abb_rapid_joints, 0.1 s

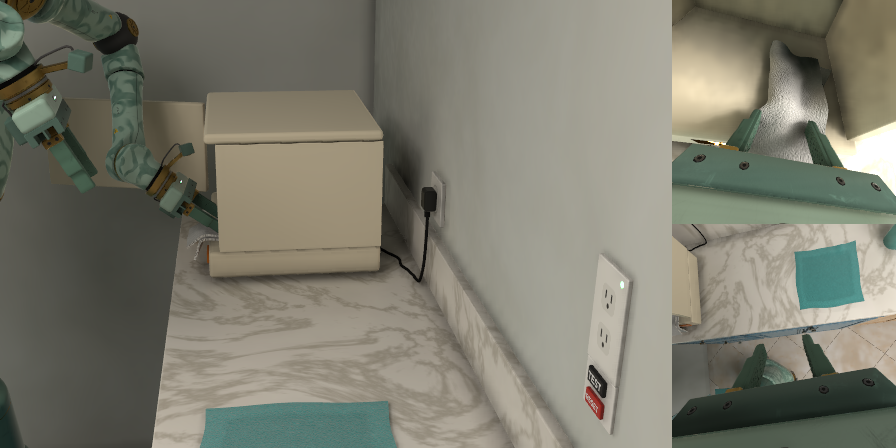R joints 110 27 -115 114 -121 57 -142, 467 -31 1204, 35 31 -88, 66 -75 0, 50. L joints -26 69 -37 110 -17 -71 -34, 283 491 944, 68 45 -58, 55 -84 -1, 62. Torso joints 530. Camera 1313 -840 1549, -47 82 -34, 87 50 1
T_ROB_R: MoveAbsJ [110.1,26.6,-115.5,114.0,-120.6,56.8,-141.6], vmax, fine, tool0;
T_ROB_R: g_MoveTo 50.5;
T_ROB_L: MoveAbsJ [-26.4,68.9,-36.9,110.2,-16.5,-70.6,-34.4], vmax, fine, tool0;
T_ROB_L: g_MoveTo 61.8;
Set_torso [529.6];

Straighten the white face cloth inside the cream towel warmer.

T_ROB_R: MoveAbsJ [110.2,26.6,-115.5,114.0,-120.5,56.8,-141.6], vmax, fine, tool0;
T_ROB_L: MoveAbsJ [-26.5,68.9,-37.1,110.2,-16.2,-70.3,-34.5], vmax, fine, tool0;
